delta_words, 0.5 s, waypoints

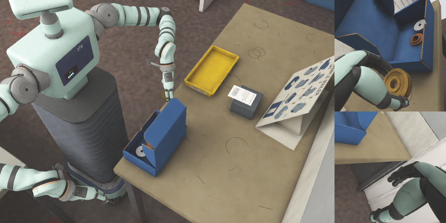R -253 1020 325, 7 100 -1, 100 -7 -5, 62, tips 13 2 105, 18 76 106, 4 77 105. L 5 1034 798, 0 100 0, -21 0 98, 49, tips 12 -7 104, 18 -69 105, 3 -69 105. Base. Camera 2063, 0 83 56, 100 0 0

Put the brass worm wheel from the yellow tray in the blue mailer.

R near 1 tipaway 0 open 1t500500500i500500500m500500500 L left 43 up 3 near 49 cw 10 close 15t502483498i499513498m500503499 B500500500
